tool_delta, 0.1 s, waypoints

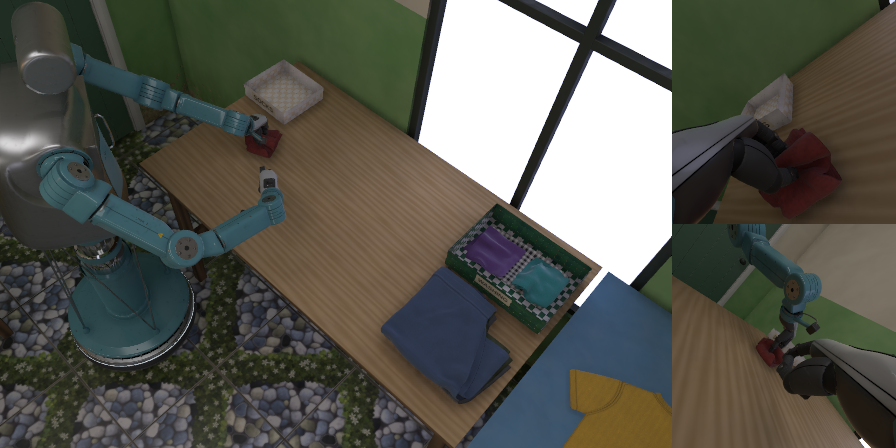R -169 1466 1167, -4 90 44, -8 -44 90, 0, tips 33 78 94, 29 110 122, 6 40 64. L -212 1500 1404, 3 100 8, -31 8 -95, 8, tips 16 -37 123, 21 -60 125, 4 -61 124. Base. Camera 1538, 2 82 58, 100 -3 0

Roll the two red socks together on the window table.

Rt500501500i500500500m500500500 L502502481485500500492t502482493i499512496m500505498 B500500500
